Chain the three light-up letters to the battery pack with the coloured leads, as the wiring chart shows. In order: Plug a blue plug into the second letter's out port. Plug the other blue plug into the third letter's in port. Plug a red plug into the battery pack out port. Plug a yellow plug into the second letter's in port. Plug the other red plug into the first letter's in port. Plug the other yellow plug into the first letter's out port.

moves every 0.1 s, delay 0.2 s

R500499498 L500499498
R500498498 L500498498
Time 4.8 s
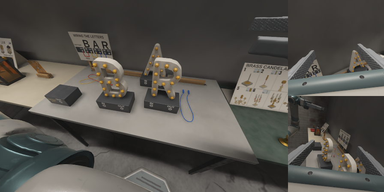C545 R553511308418507557557492582128e650579258 L423486351556507583583506444128e347556302

R500495498e500496500 L500494498e500495500
R501489499e500491500 L501489498e500490500
R501483499e499485500 L501483499e500484500
R501477498e499479500 L501477498e500478500
R500472498e499474500 L500471498e500473500
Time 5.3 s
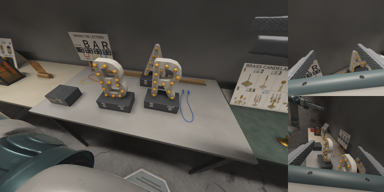C545 R553511308418507557557492582128e650579258 L423485351556507583583506444128e347555302

R500467498e500468501 L500466498e500467500
R500463498e500465503 L500462498e499463499
R501463499e500465503 L501462498e499463499
R501465499e500467502 L501465499e499466499
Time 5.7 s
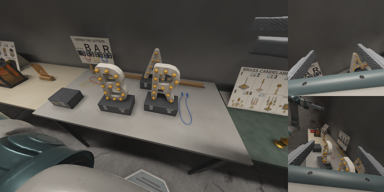C545 R553511308418507557557492582128e650579258 L423485351556507583583506444128e347555301

R500468499e500470501 L501468499e500469500
R500469498e500470500 L501469499e500470500
R500470498e500472500 L500470498e500472500
R501470498e500472500 L500469498e500471500
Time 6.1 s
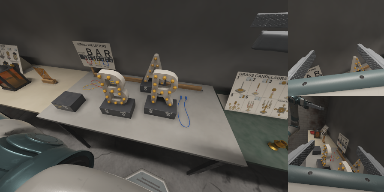C545 R553509308418507557557492582128e650577259 L423484351556507583583506444128e347554301

R501471498e500473500 L500470498e500472500
R501472498e500473500 L501471498e500472500
R500474498e500476500 L501474498e500475500
R500474498e499476500 L501474498e500475500
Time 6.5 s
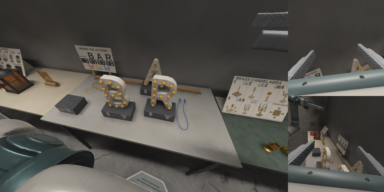C545 R553509308418507557557492582128e650577259 L423483351556507583583506444128e347553301

R500472498e499474500 L501472498e500474500
R501469498e499471500 L500469498e500470500
R501468498e500470500 L500468498e500469500
R501469498e500471500 L500468498e500470500
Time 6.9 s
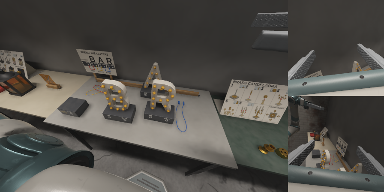C545 R553509308418507557557492582128e650577259 L423484351556507583583506444128e347554301

R500470499e500472500 L501470498e500471501
R500469499e500471500 L501468498e500470500
R500468499e500470500 L501468498e500469500
R501468498e500470500 L500467498e500468500
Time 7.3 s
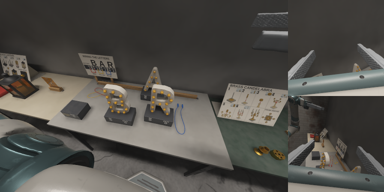C545 R553509308418507557557492582128e650577259 L423484351556507583583506444128e347554301

R501470498e500472500 L500469498e500471501
R501472498e500474500 L500471498e500473501
R500475498e499477500 L501475498e500476501
R500479498e499481498 L501479498e501480502
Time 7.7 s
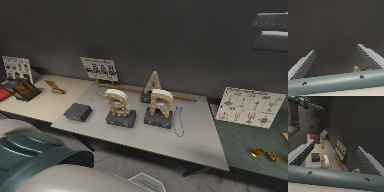C545 R553510308418507557557492582128e650577259 L423484351556507583583506444128e347554301

R500485498e499487498 L501485498
hold
hold
hold
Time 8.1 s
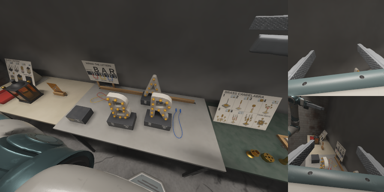C545 R553511308418507557557492582128e650579258 L423485351556507583583506444128e347555301

hold
R501498498 B500501500
B500508499
B501519497
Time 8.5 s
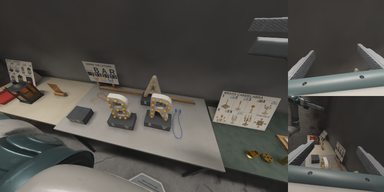C545 R553512308418507557557492582128e650579258 L423486351556507583583506444128e347556302

B501533495
B501544494
B501553493
B502559492
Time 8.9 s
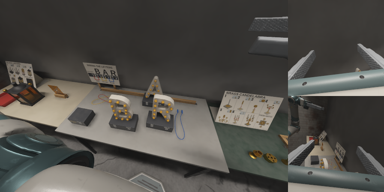C545 R553512308418507557557492582128e650579258 L423485351556507583583506444128e347556301

B502562491
B502561491
B502557492
B502551493
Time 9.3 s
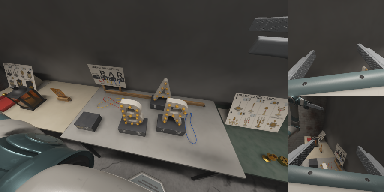C545 R553511308418508557557492582128e653579257 L423486351556507583583505444128e350556300

B501542494
B501530496
B500517498
hold
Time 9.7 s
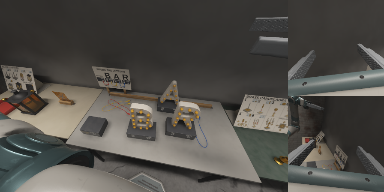C545 R553511308418508557557492582128e653579256 L423486351556507583583505444128e350555300

hold
hold
hold
hold
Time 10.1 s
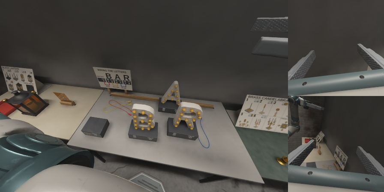C545 R554511308418507557557492582128e650579257 L424485351556507583582506444128e347555302

hold
hold
hold
hold
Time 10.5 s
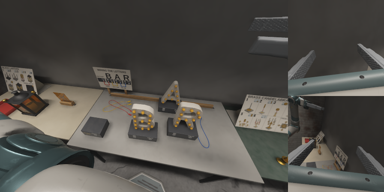C545 R553511308418508557557492582128e650579258 L423486351556507583583505444128e348556301

hold
hold
hold
R507507501498502498500
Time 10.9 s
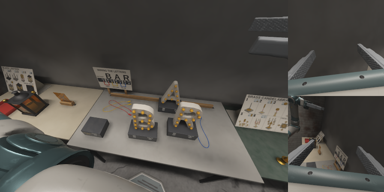C545 R553511308418507557557492582128e650579258 L423486351556507583583506444128e347556302

R515517506495505495495
R524535516491509491500
R531552525487512487489
R535566534484515485500
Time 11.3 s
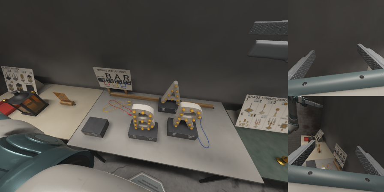C545 R555514309420511559559493581123e651579256 L423486351556507583583506444128e347556301

R539574539482516484489
R541577541481517486500
R543577541482517487489
R544576540483517489500
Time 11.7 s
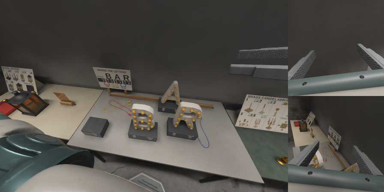C545 R566534320433533567569496572101e654579249 L423486351556507583583506444128e347556302

R546575539483516490489
R546575538484516492500
R547575538484516493488
R546576536484516494500
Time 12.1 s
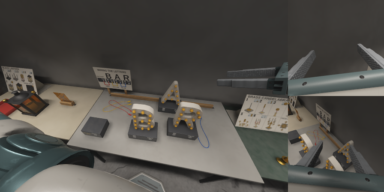C545 R579557333449552569580500560079e654582244 L423486351556507583583506444128e347556302

R545576535484516494488
R543578533483517495500
R541579532483517495487
R538581530481518496500
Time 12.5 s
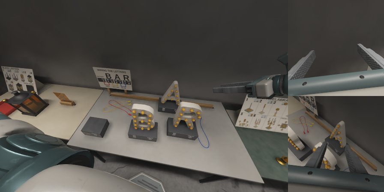C545 R593581345464566565589504546055e653587243 L423486351556507583583506444128e347556302

R534583529480518496492
R530584526479518497500
R527586524479518497500
R525587521480518497500
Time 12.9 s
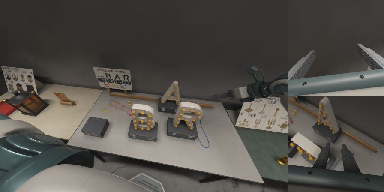C545 R605606355478580555596508527034e650592247 L423486351556507583583506444128e347556302

R523587520480518496500
R521588518481518496500
R520588517483518496500
R519588516484518495500
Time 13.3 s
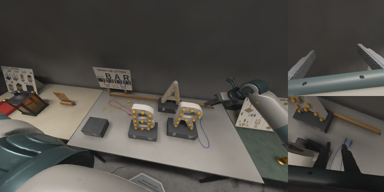C545 R613633362489591539599509507034e643598256 L423486351556507583583506444128e347556301

R518587515486517495500e463522533
R516583513488515495500e462521532
R513577511490512495500
R509562508
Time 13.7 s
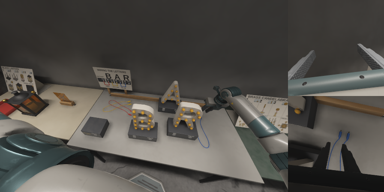C545 R619661367498597523599505488034e634604266 L423486351556507583583506444128e347556301

R505545506497505498500
R503526503
hold
hold
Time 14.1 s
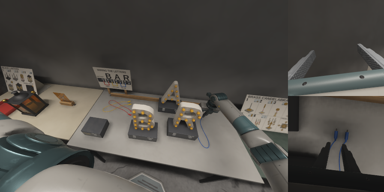C545 R622680369503599516598501479034e624609273 L423486351556507583583506444128e347556301

hold
hold
hold
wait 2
R500499498
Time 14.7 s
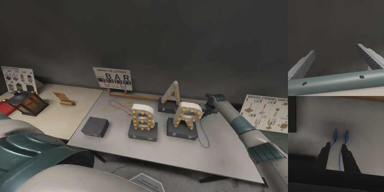C545 R622682370503599516598500478034e623610274 L423486351556507583583506444128e347556301

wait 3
R500509507500498500500
R500520515500497500500
R500526520500496500500
R500526519
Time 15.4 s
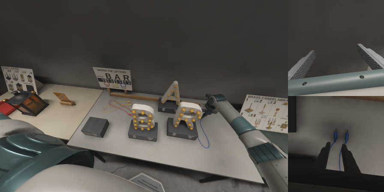C545 R622683370503599516598500478034e623610274 L423486351556507583583506444128e347556301

R501518513501498499500
hold
R501503502
hold
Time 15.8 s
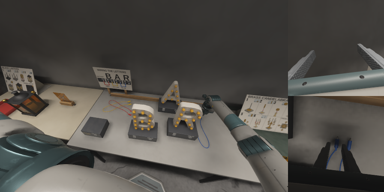C545 R622691376502599516598500482034e616610281 L423486351556507583583506444128e347556301

hold
hold
hold
R500501499
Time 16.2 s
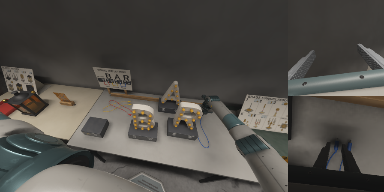C545 R622692377503599516598500482034e615610282 L423486351556507583583506444128e347556301

R500503498
R500505498
R501506498
R501506499
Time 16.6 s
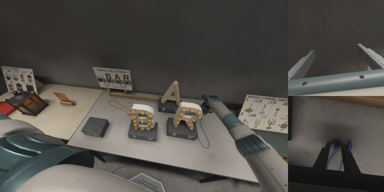C545 R622692377503599516598500482034e615610282 L423486351556507583583506444128e347556301

R501506499
R500506499
R500499499
hold
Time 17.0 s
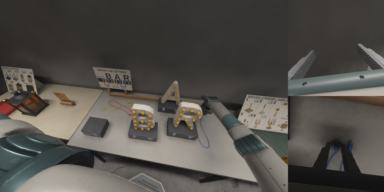C545 R622694377503599516598500482034e614610282 L423486351556507583583506444128e347556301

hold
hold
hold
hold
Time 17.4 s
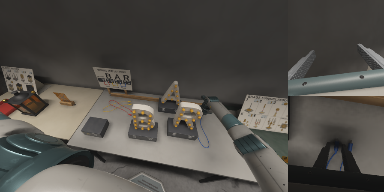C545 R622694377503599516598500482034e614610283 L423486351556507583583506444128e347556301

R500499498500501500500
R500500498500502501466
hold
R500500498501502500500
hold
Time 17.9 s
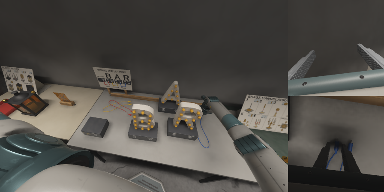C545 R622694377503599516598500481034e614610282 L423486351556507583583506444128e347556301

hold
hold
hold
hold
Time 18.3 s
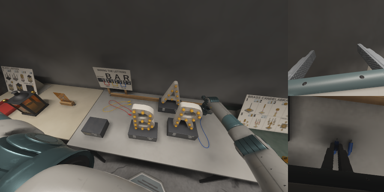C545 R622694377503598517598500480012e614611282 L423486351556507583583506444128e347556301

R500490496
R499481495500500502500
R494471495502500506500
R487469495505500512500
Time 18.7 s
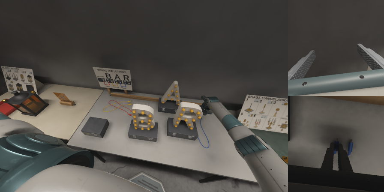C545 R622693376504599517598500480012e614611281 L423486351556507583583506444128e347556301

R476475498509500521500
R466482500512501529500
R453484499511500536500
R441482497510499540500
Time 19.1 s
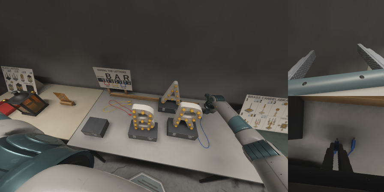C545 R617685376490597522597514480012e620611277 L423486351556507583583506444128e347556301

R429481496507497540500
R423483496505496538500
R425488496502495532500
R434494496501495525500e471518508
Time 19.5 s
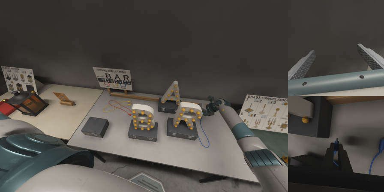C545 R598680375453583531583553484012e620617270 L423486351556507583583506444128e347556301

R450502497500496516500e474514508
R465507499
R480507500
hold
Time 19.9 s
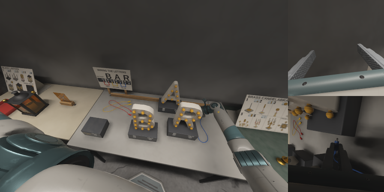C545 R579679375432567529568573489012e613623271 L423486351556507583583506444128e347556301

hold
hold
R500500499
hold
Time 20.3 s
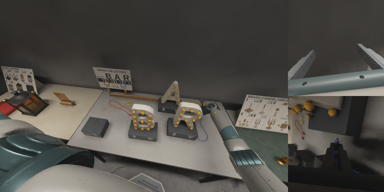C545 R575681375431566528566574489012e610624272 L423486351556507583583506444128e347556301

R500500499
R498503501501501500500
R496507504501502500500
R494511505502502500500
R494511506502502500500
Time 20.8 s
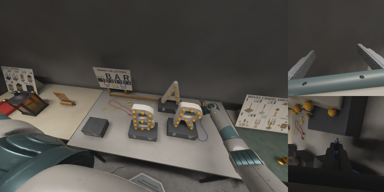C545 R575682375431566529566574489012e610624272 L423486351556507583583506444128e347556301

R496508506
R498503508
R500500509
R502499511
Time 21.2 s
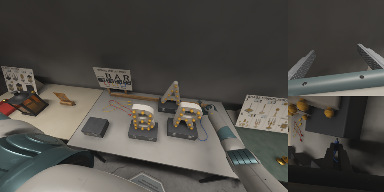C545 R573685378431566531566574489012e607625273 L423486351556507583583506444128e347556301

R503499513
R503497515
R503497514
R503497511
